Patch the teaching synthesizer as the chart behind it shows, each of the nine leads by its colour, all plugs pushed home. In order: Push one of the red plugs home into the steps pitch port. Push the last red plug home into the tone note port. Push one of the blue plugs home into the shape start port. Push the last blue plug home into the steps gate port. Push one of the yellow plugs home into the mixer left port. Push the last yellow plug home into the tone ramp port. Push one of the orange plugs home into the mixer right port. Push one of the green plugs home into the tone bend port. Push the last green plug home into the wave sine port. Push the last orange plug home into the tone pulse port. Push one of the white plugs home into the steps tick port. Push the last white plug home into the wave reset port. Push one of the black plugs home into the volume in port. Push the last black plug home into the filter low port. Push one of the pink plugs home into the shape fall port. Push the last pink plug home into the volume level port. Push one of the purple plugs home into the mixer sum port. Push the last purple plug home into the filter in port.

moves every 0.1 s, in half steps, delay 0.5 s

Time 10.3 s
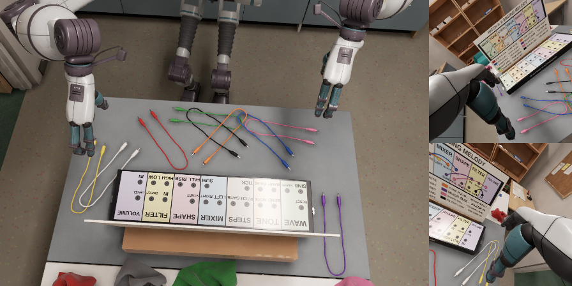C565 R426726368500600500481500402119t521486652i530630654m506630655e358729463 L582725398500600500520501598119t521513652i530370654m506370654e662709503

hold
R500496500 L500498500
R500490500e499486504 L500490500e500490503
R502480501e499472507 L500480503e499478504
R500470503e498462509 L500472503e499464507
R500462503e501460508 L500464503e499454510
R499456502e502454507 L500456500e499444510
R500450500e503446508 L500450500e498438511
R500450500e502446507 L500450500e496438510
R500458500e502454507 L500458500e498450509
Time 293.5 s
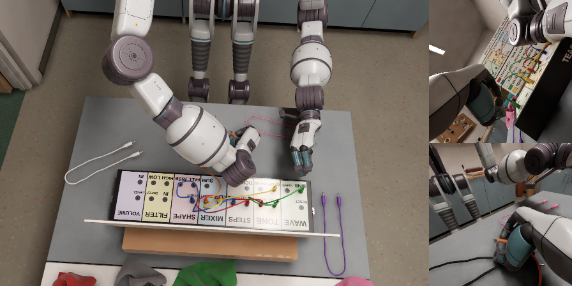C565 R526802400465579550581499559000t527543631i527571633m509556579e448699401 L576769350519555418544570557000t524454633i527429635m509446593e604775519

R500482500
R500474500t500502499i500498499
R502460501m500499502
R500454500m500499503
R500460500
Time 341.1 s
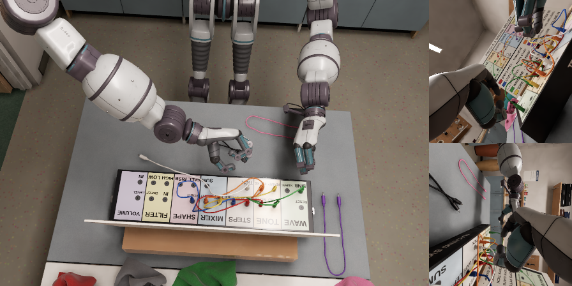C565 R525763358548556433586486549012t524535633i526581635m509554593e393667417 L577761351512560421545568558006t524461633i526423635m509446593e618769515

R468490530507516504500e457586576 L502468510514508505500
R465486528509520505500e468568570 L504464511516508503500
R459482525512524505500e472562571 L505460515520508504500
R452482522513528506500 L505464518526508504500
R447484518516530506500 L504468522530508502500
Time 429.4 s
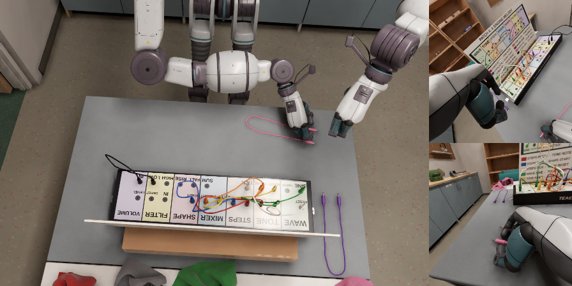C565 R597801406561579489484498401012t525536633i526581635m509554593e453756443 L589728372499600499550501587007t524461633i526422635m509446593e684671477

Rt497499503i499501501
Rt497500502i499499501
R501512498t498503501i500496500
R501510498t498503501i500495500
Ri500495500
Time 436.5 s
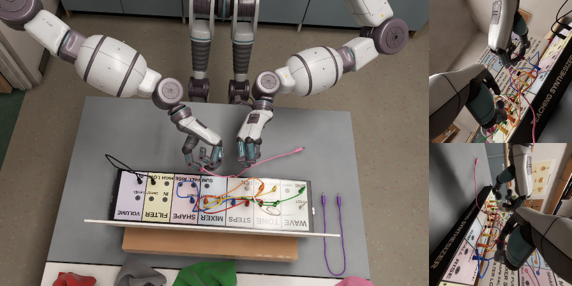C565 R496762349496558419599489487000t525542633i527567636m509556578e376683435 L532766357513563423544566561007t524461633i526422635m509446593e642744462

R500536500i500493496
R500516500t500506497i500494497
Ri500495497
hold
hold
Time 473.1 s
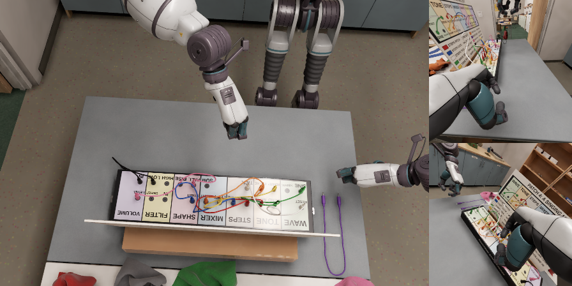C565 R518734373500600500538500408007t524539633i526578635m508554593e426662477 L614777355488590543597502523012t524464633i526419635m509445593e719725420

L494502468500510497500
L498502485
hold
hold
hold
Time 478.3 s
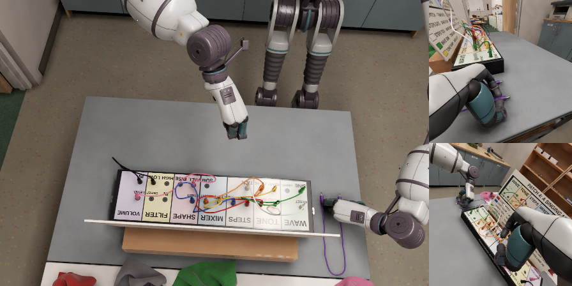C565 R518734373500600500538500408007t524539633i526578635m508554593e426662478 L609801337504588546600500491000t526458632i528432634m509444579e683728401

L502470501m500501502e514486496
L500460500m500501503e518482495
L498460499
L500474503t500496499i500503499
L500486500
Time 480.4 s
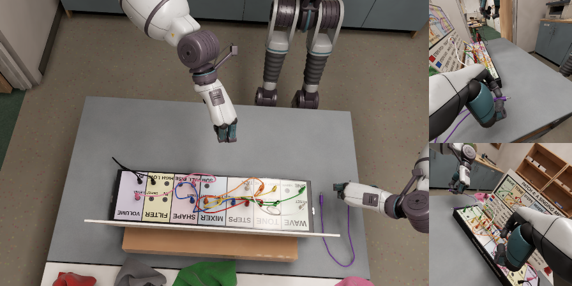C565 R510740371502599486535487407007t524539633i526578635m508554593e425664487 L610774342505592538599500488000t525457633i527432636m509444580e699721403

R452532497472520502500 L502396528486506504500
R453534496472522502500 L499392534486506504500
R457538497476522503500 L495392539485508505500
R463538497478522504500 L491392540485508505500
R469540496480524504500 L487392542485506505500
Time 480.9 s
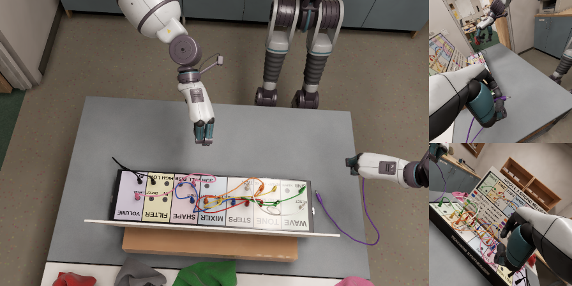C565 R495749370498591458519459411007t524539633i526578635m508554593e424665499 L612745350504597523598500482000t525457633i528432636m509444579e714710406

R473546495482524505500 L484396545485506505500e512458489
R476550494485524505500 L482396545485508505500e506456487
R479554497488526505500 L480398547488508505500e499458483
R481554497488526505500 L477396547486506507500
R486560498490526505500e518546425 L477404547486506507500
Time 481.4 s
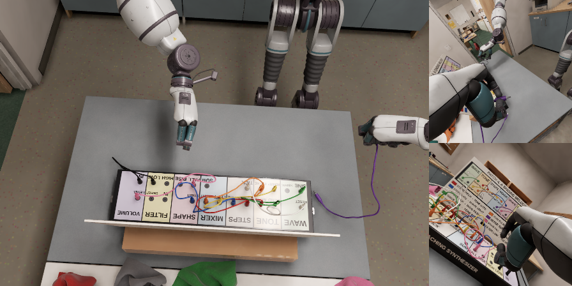C565 R484756368488581442505442419007t524539633i526578635m508554593e424668496 L611719358502600509597500476000t525457633i528432636m509444579e719703406

R488558495493526505500 L476408545486506507500
R490548494495524506500 L474418541488506505500
R494536498496518505500 L473434537488506505500
R496522499497512503500 L470446535489506504500t502490496i502509495
L465454533490504505500t501491496i501508496
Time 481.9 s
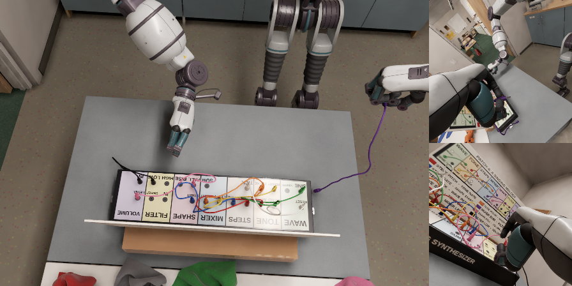C565 R476771367472571435489430429007t524539633i526578635m508554593e427679478 L605689371497600492595501470000t525457633i528432636m509444579e720689401

R499504502502502501500 L457458534489504506500t501494497i501505497m500500499
L453468533489506506500t501495498
L445474532489506506500
R500500500 L438484531488504505500
L428490533488504505500e452482473
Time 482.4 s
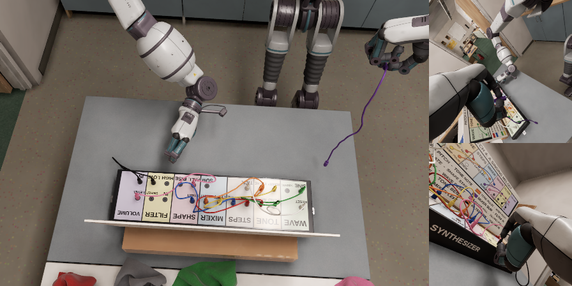C565 R474780366460567437480427435007t524539633i526578635m508554593e431687469 L598670381492598481594500465000t525457633i528432636m509444579e714681395

L421498535486506507500t501494497m500500501e444488472
L418506532486506509500t501493497i500506497e439496473
L418516527488506508500t501492496i501507496
L422520519488506508500t501491496i501508496
R500498497 L426526512486506509500t502490495i502509495
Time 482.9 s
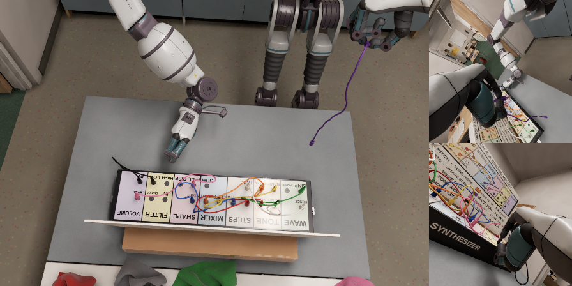C565 R474780367460567438480427435007t524539633i526578635m508554593e431687469 L585664389487595472592501461000t525457634i528432636m509444578e705677389

L431536506486506509500t502489495
L436542500488506508500
L440546493488506508500
L445554484486506509500t501490495i501510494
L450560475486504509500
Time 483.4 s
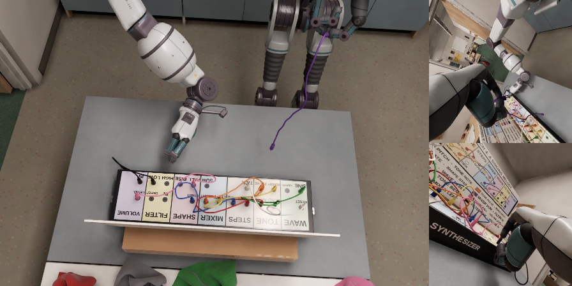C565 R474780366460567438480427435007t524539633i526578635m508554593e431687469 L561666396480590461590501456000t525457633i527432636m509444579e686676381

L455566466486504509500
L458574460486506509500
L456586453485506508500
L454592449484506510500
L453594448485506511500
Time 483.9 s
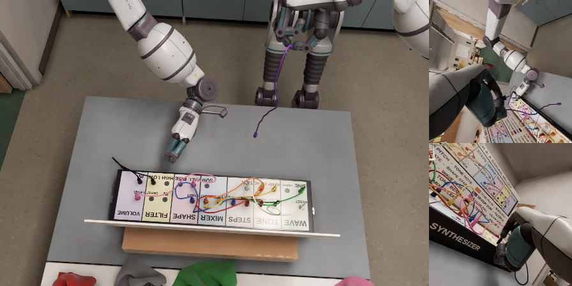C565 R474780366460567438480427434007t524539633i526578635m508554593e431687469 L545678394472583452587502451000t526457633i527432636m509444579e677686380

L454594449485508511500
L456594448484508510500
L454596446482506511500
L454596446484506512500
L454596449485506511500
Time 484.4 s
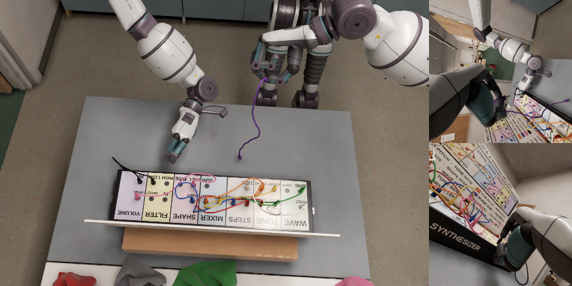C565 R474780366460567438480427434007t524539633i526578635m508554593e431687469 L533696384464575445585502447000t526457633i527432636m509444579e675699383

L454594449485506511500
L453596448487506512500
L454596446485506514500
L456596448484506512500
L457598449485506511500
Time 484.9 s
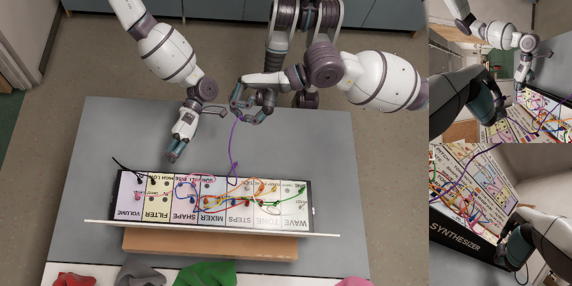C565 R474780366460567438480427434007t524539633i526578635m508554593e431687469 L520719370454564438581502442000t526457633i527432636m509444579e673715389

L462596453488506511500
L469592462489504509500
L480588472492504506500
L489584485
L496568489499500502500
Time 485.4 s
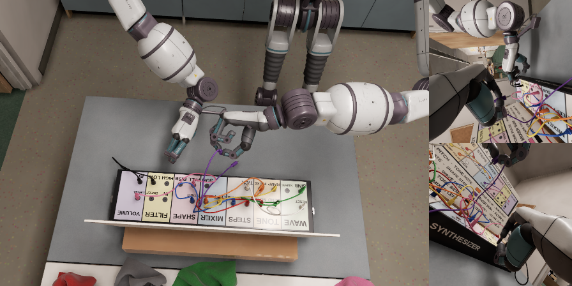C565 R474780366460567438480427434007t524539633i526578635m508554593e431687469 L506742356444550434578503437000t526457633i527432636m509444579e666725394

L500542497
Lt499490495i502511494
L503500500t500490496i502510495
Lt499493497i501507496m500500499
Lt499495498i501506497
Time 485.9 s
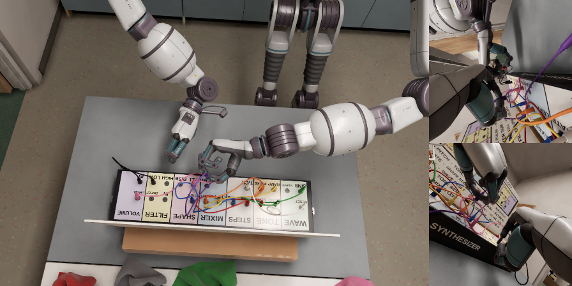C565 R474780366460567438480427434007t524539633i526578635m508554593e431687469 L498765347439541433575503434000t526457633i527432636m509444579e659723392

Lt500495498
L498506499
L500518500
L500522500
L501514498
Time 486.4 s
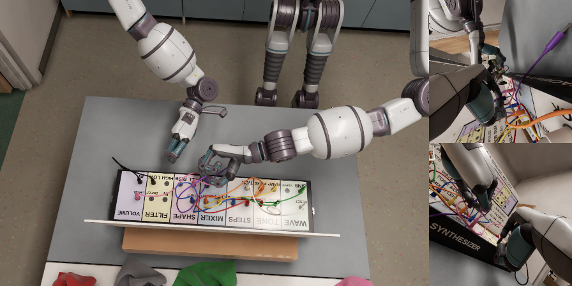C565 R474780366460567438480427434007t524539633i526578635m508554593e431687469 L498770347439541432575503434000t525457634i527432636m509444578e658723391

hold
hold
hold
L496502507
L491506513502500501500
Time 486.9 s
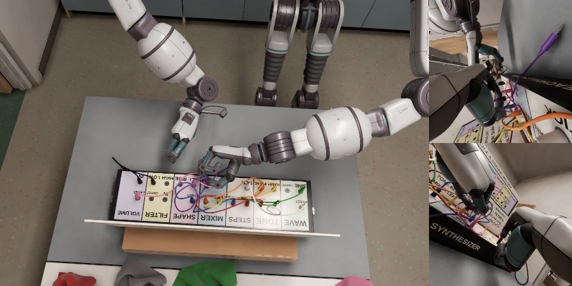C565 R474780366460567438480427434007t524539633i526578635m508554593e431687469 L498774347439541432575503434000t524457634i527432636m509444578e657721391

L495514512
L503516500
L514512491
L522504484t500494497m500500501e515488495
L527502484e523510510
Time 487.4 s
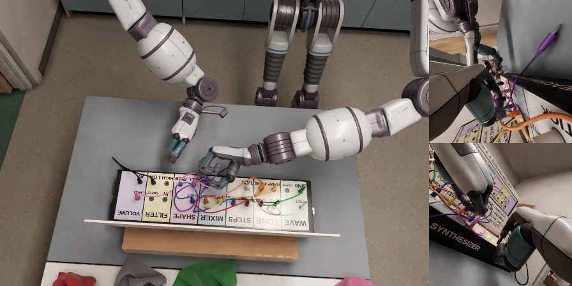C565 R474780366460567438480427434007t524539633i526578635m508554593e431687469 L498774347439541432575503434000t524457634i527432636m509444578e657722391

L525504490502502501500e520504504
L507494492e505480488
L490494502e489470482
L478498513e477464480
L478492510e476458476
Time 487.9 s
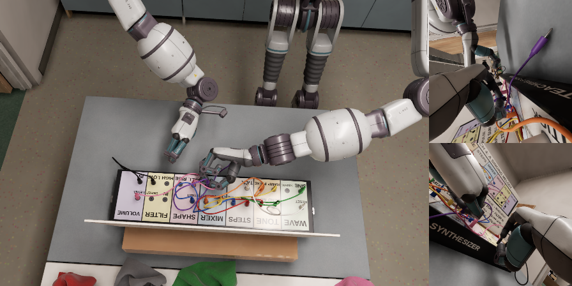C565 R474780366460567438480427435007t524539633i526578635m508554593e431687469 L500776346439541432575504434000t524457634i527432636m509444578e658720390

L485496508
hold
hold
hold
hold
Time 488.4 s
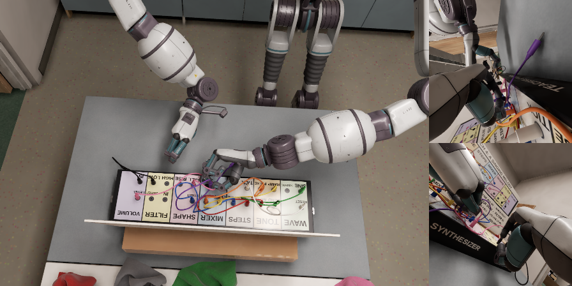C565 R474780366460567438480427435007t524539633i526578635m508554593e431687469 L500776346438541433575504434000t524457634i527432636m509444579e656714387

hold
L497504500
L496510502
L497514503
L500512500
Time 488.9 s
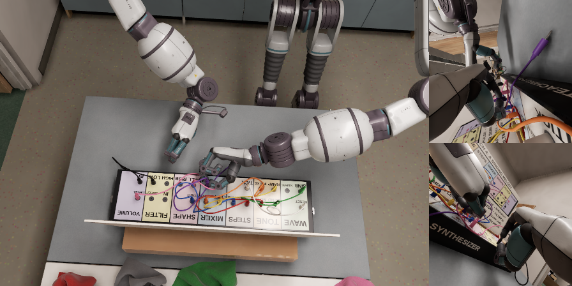C565 R474780366460567438480427434007t524539633i526578635m508554593e431687469 L499776347438541433575504434000t524457634i527432636m509444579e656713386

L500510500
L501508498
L501506498i501507496
Lt501493497i501508496
Lt502492496i502509495
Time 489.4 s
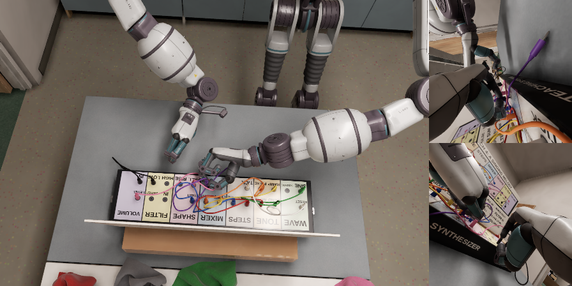C565 R474780366460567438480427434007t524539633i526578635m508554593e431687469 L498778347438541433575504434000t524457634i527432636m509444579e655716387

Lt502491496i502510495
R500500500t500501500i500498500 Lt501489495i502511494
R500500503502496501500t500504500i500495500
R501500508502492501500
R501500517503482500500t500504500i501495500 Lt502489495
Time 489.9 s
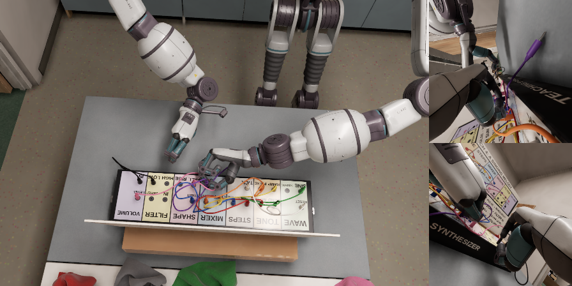C565 R474780367460567438480427434007t524539633i526578635m508554593e431687469 L498779347438541433575504433000t524457633i527432636m509444579e655718389

R503502524504474501500t500503500
R500502530504470501500t500499500i500499500
R503502532504466501500t500502498i500496498m500500498
R505502534504464501500t500501500i500499500m500500499
R504502535505464504500t500501499i500498499
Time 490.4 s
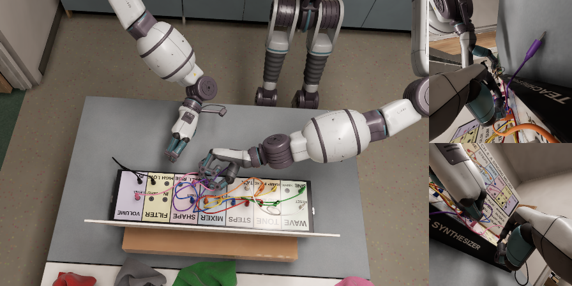C565 R474780368462567437483428433002t524542633i527574636m508554593e430685472 L498779347438541433575504433000t524456633i527432637m509444579e655718389

R502502534505462504500t501505499i501496498m501500498
R503502532505462504500t500501501i500501501m500500501
R503504532503464503500
R503504532503464503500i499503501
R502502531505464504500
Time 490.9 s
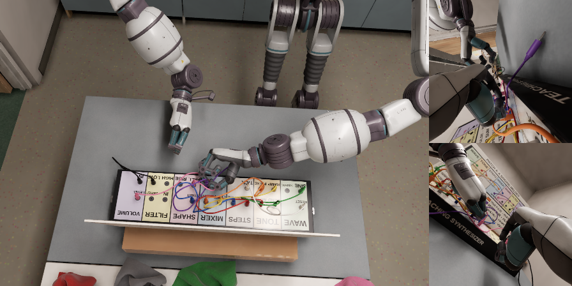C565 R476781376479569431505430428000t524545632i527570635m508554592e426678486 L498779347438541433575504433000t524456633i527432637m509444579e655718389

R502502531505464504500
R504502525503468505500
R505504518503474505500
R510506506504478511500
R518508500504480517500
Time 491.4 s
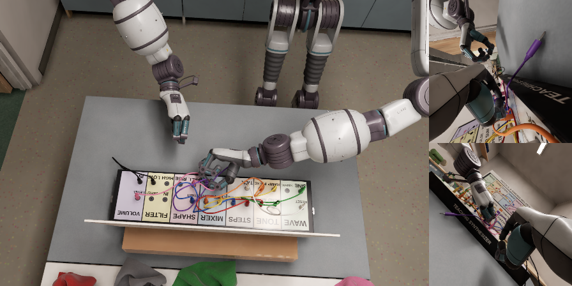C565 R478781384499571429531433432000t524546633i527571635m508554593e424671497 L498779347438541433575504433000t524456633i527432637m509444579e655718389

R524508497503480521500
R524510497501480523500
R523510499501480523500
R523508499499478523500
R523508499497478521500
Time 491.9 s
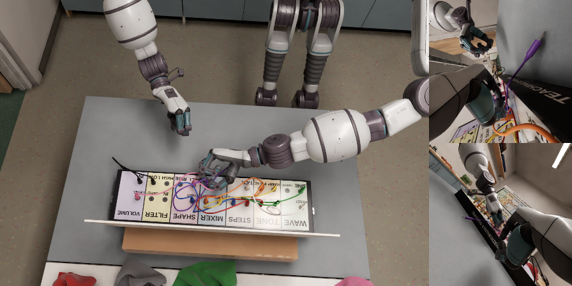C565 R481783389510573433552439441000t524546633i527571635m508554593e424669500 L498779347438541433575504434000t524456633i527432637m509444579e655718389

R523510499496478523500
R524512497494478522500
R524512497493478523500
R521510497491476522500
R520510499490476520500
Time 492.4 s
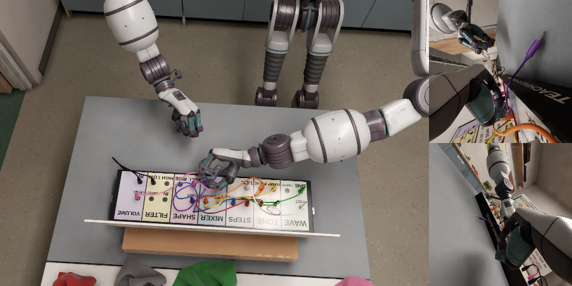C565 R487785389507575434574452453000t524546633i527571635m508554593e424670498 L498779347438541433575504434000t524456633i527432637m509444579e655718389

R521512500488476519500
R523512501487476521500
R521512500486474519500e501504477
R520510499487476518500
R516510490488482514500
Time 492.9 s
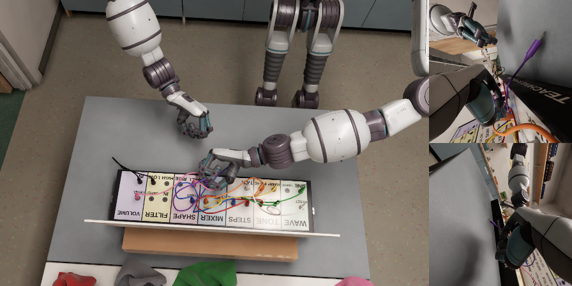C565 R492788389505571430589465471000t524546633i527571635m508554593e424671495 L498779347438541433575504434000t524456633i527432637m509444579e655718388

R516510482489490512500
R516510461488496514500
R518510444487500515500
R519512442487502512500
R519514448489502509500
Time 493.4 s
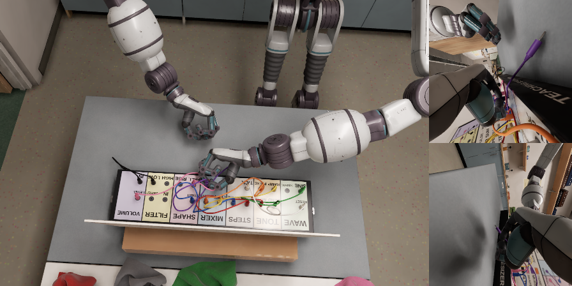C565 R498790389510562422598481497000t524546633i527571635m508554593e425673489 L498779347438541433575504434000t524456633i527432637m509444579e655718388

R526518459495500506500
R533524465497500503500
R538526469
R538524472
R536514481
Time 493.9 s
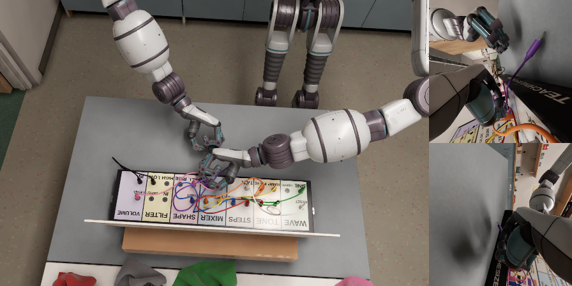C565 R503792378506555416600492502000t524546633i527571635m508554593e426678481 L498779347438541433575504434000t524456633i527432637m509444579e655718388

R536508492
R537500498
R538500502
R537500500
R537502500e508514488
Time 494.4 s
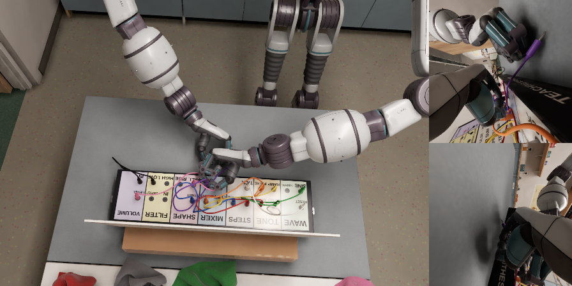C565 R511798368504552415600495502000t524546633i527571635m508554593e430686471 L498779347438541433575504434000t524456633i527432637m509444579e655718388

R537500500
R531498504
R510494516
R488484526
R474480536
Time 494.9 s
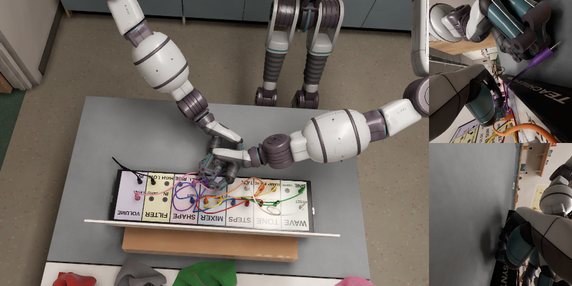C565 R522799367504552415600495501000t524546633i527571635m508554593e432692468 L498779347438541433575504434000t524456633i527432637m509444579e655718389

R470480537
R472484532
R480488523
R491494511
hold
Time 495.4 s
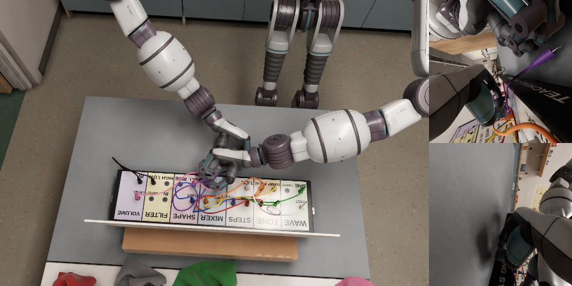C565 R525797371504552415600495501000t524546633i527571635m508554593e431690472 L498779347438541433575504433000t524456633i527432637m509444579e655718389

hold
hold
hold
L500496500
R499500502 L500488500
